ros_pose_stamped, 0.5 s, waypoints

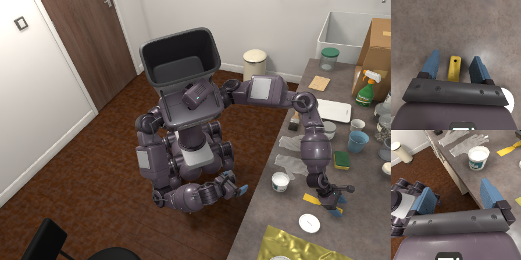R 634 72 148, -33 86 -38, 94 35 -1, 94. L 858 467 30, 54 43 -73, 62 -78 -1, 64. Camera 1272 -186 1205, -69 12 -71, 30 95 -12
right_pose: {position: {x: 0.6336, y: 0.0725, z: 0.1483}, orientation: {x: -0.476, y: -0.682, z: -0.314, w: 0.458}}
right_gripper: {position: 0.0939}
left_pose: {position: {x: 0.8580, y: 0.4672, z: 0.0305}, orientation: {x: -0.878, y: -0.304, z: -0.349, w: 0.125}}
left_gripper: {position: 0.0640}

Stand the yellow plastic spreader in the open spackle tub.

right_pose: {position: {x: 0.6336, y: 0.0725, z: 0.1483}, orientation: {x: -0.476, y: -0.683, z: -0.316, w: 0.454}}
left_pose: {position: {x: 0.8599, y: 0.4666, z: 0.0265}, orientation: {x: -0.875, y: -0.311, z: -0.349, w: 0.127}}
left_gripper: {position: 0.0000}
